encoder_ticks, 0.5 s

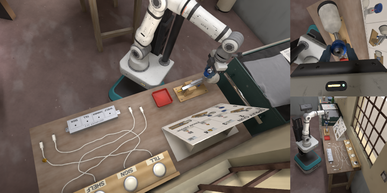R joints -85 5 93 0 82 136, 102 445 190, 1 1 -100, 78 63 1, 42. Torso joints 281. Base. Camera 771 348 902, -43 -14 -89, -52 84 12
1083,2105,3103,2044,2978,3592,42,281,0,0,2048

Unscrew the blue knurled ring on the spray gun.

1082,2104,3105,2042,2974,2982,32,281,0,0,2048
